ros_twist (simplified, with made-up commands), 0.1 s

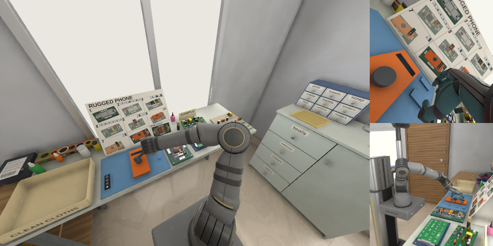R 500 81 892, 15 -15 -98, 99 2 15, 23, tips 14 15 90, 14 64 91, 5 37 62. Base. Camera 16 120 1440, 69 -35 -63, -46 -89 0

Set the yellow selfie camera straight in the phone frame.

twist: {linear: {x: 0.023, y: -0.045, z: -0.004}, angular: {x: -0.13, y: -0.03, z: 0.71}}
gripper: {position: 0.023}
thumb: {thumb_x: 0.000, thumb_y: 0.000, thumb_z: 0.000}
index: {index_x: 0.000, index_y: 0.000, index_z: 0.000}
middle: {middle_x: 0.000, middle_y: 0.000, middle_z: 0.000}
cmd_vel: {linear: {x: 0.000, y: 0.000}, angular: {z: 0.00}}
